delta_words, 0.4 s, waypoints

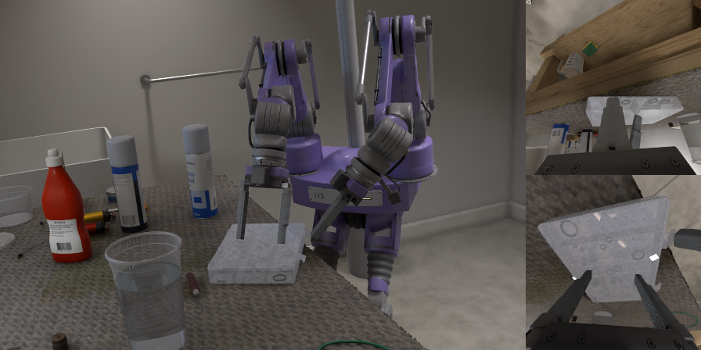R -42 441 1081, -18 91 -38, 90 0 -43, 80. L 74 456 1113, -64 77 -1, 1 0 -100, 0. Camera 488, -2 28 96, 100 8 0

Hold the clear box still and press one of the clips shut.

R right 1 down 8 near 1 tipaway 1 open 1 L left 12 down 6 away 1 tipaway 0 open 1
